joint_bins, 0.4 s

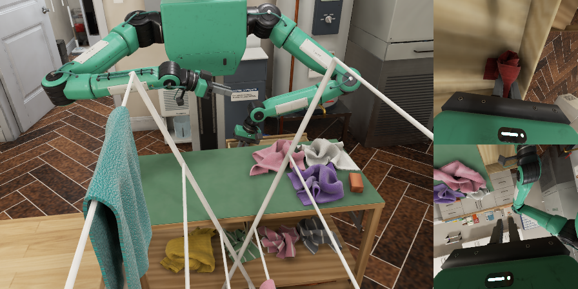R joints 69 42 -80 129 98 -32 160, 391 52 1057, -12 91 -39, -99 -10 8, 13. L joints 41 50 -101 130 -147 57 90, 257 114 707, 0 -34 -94, -1 -94 34, 11. Torso joints 651. Base. Camera 1498 -81 1531, -85 7 -53, 10 99 -4

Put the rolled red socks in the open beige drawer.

128 128 128 128 128 128 128 30 128 129 128 128 128 126 126 60 128 128 128 128
